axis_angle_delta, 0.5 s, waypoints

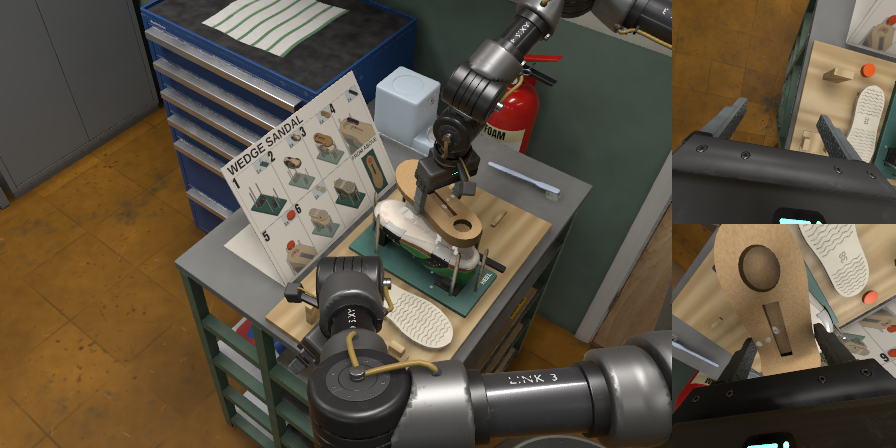R 544 -116 202, 9 -5 -99, 52 85 0, 80. L 579 272 167, 39 -4 -92, -11 -99 0, 98. Base. Camera 251 726 1096, 36 -56 -74, -85 -53 0

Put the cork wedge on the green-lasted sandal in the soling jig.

right position: -0.5 2.6 -0.1; rotation: -0.01 0.00 1.00 24.7; gripper: 7.0
left position: 0.0 0.0 0.0
base: 0.0 0.0 0.0
